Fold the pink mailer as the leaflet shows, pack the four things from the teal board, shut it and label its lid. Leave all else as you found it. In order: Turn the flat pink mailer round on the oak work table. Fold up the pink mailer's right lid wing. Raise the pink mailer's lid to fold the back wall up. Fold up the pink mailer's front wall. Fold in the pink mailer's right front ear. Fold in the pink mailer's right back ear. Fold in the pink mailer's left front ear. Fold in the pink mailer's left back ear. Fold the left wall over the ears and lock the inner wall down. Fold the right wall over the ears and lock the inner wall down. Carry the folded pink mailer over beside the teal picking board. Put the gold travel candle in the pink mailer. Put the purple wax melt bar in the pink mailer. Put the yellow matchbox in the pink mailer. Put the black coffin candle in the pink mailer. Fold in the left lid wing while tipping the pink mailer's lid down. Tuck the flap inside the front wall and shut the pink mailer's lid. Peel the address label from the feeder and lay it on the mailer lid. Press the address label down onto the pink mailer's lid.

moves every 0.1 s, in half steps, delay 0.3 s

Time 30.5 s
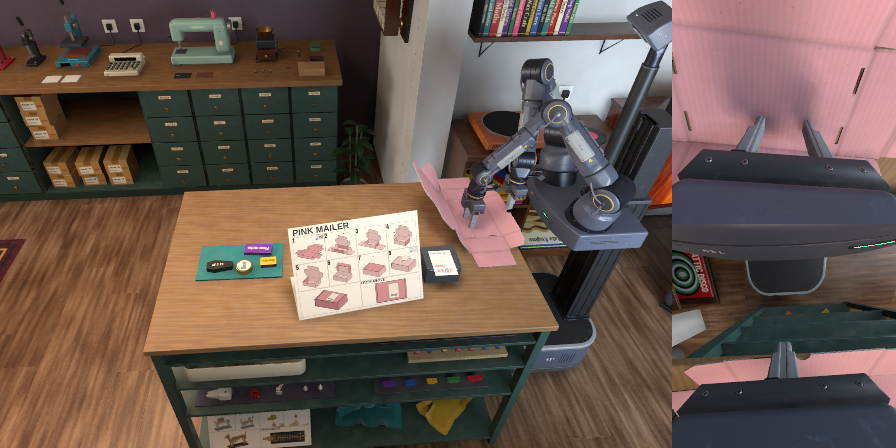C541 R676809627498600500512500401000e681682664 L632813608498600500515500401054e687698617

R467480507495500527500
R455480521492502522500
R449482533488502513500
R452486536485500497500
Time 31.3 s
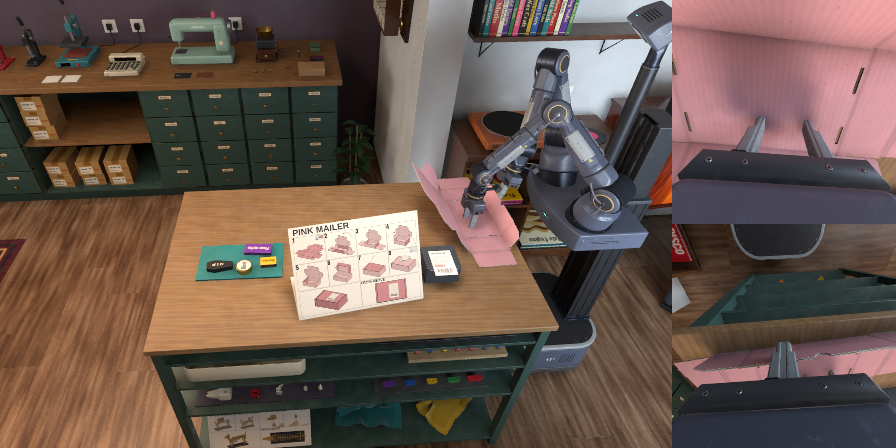C541 R664801633478597488513491401000e694674668 L632813608498600500515500401054e687698617

R455498519480494471500e454554595
R453506509484496481500
R455516501493498493500
R465526497
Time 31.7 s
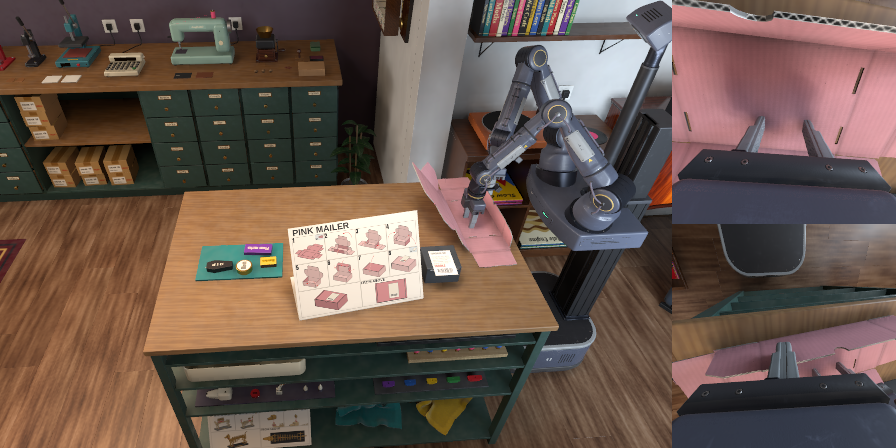C541 R656801638498597474512475404000e684681692 L632813608498600500515500401054e687698617

R471530496
R483516497
R492500500
R510476510493502504500
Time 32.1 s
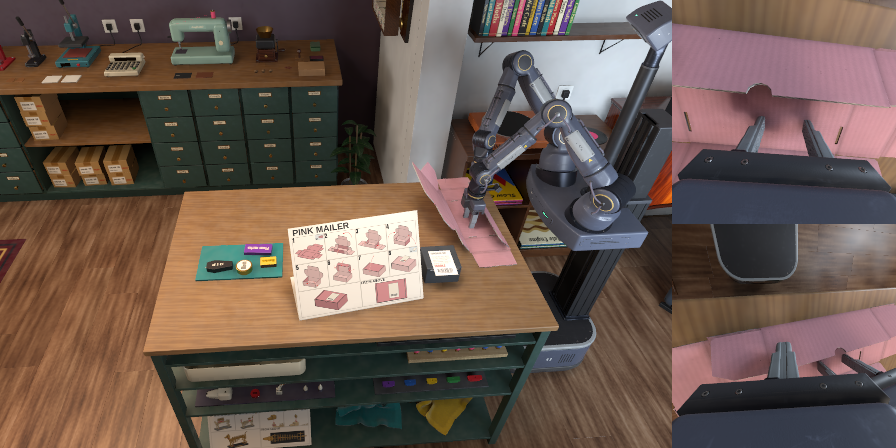C541 R648805639505595470512469406000e676690699 L632813608498600500515500401054e687698617

R533446520486502503500
R552436535484500501500
R563444540485500499500
R566466544483500497500
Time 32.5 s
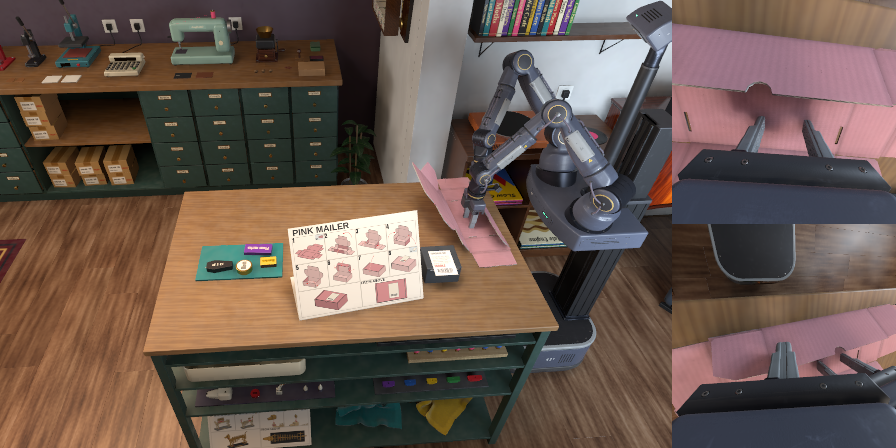C541 R650802641505594466511466407000e677690701 L632813608499600500515500401054e687698617

R562492547481498498500
R552518547473498495500
R539534543462500493500
R523552542460500496500
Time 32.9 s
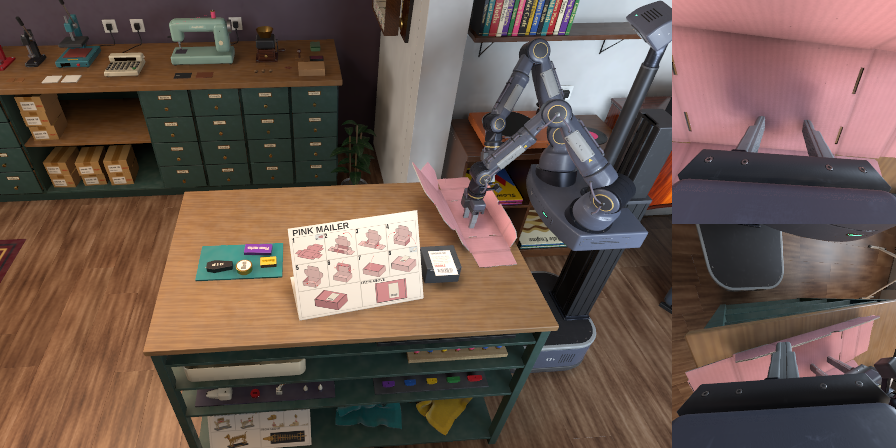C541 R662792650505589455511454412000e695684714 L632813608498600500515500401054e687698617

R512562540469500496500
R505546525481500498500
R502520510
R502502500
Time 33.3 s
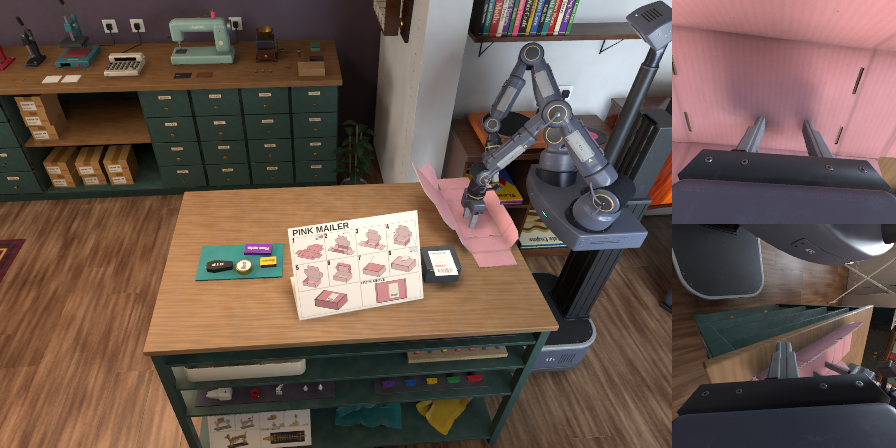C541 R669801659508574434509433426000e699695732 L632813608498600500515500401054e687698617

hold
R500500498
R477510498
R450520496500498500500
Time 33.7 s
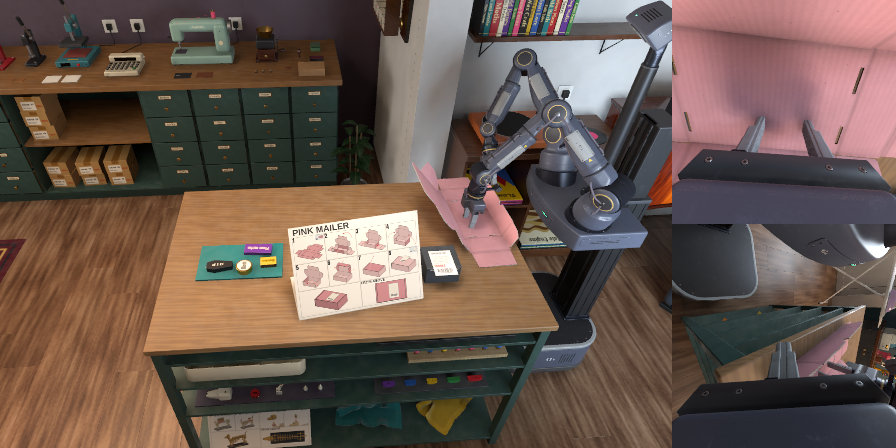C541 R669806662509570429509429430000e699704739 L632813608498600500515500401054e687698617

R433514489500496500500
R429498482e456520486
R431486471e460512482
R439482461
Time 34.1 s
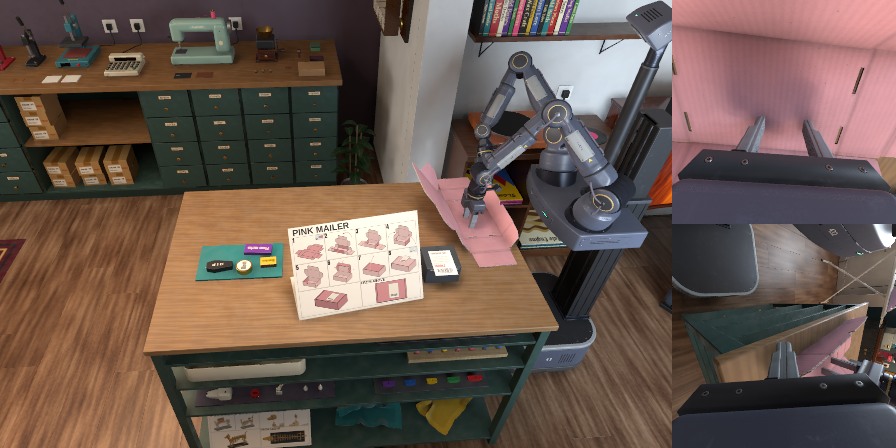C541 R662808661510570429509429430000e694707739 L632813608498600500515500401054e687698617

R454486446
R468492433
R489502427
R511508424
